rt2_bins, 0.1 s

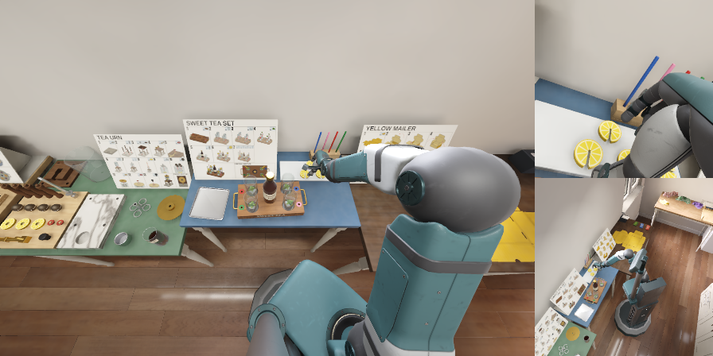R 465 411 146, -1 28 -96, 89 43 12, 40, tips 16 9 125, 15 84 125, 6 44 74. Base. Head 44 57. Camera -11 222 792, 38 38 -84, 70 -71 0

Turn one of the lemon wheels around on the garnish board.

0 144 124 113 115 127 136 142 128 128 128 128 128 128 128 128 128 128 128 128 128 128
